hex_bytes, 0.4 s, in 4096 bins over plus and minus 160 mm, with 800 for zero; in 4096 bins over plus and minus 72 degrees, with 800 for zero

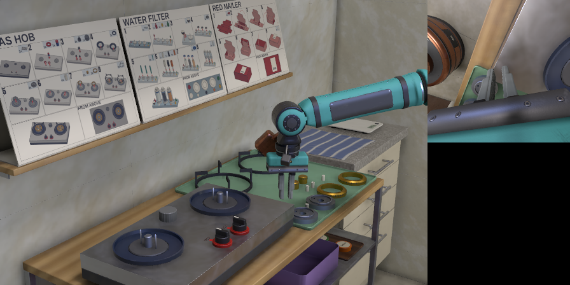R 204 702 1649, 0 100 -1, -100 0 -7, 14. Camera 831, 0 31 95, 100 0 0

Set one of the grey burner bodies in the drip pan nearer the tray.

3D04D49547FC7FC824DF8
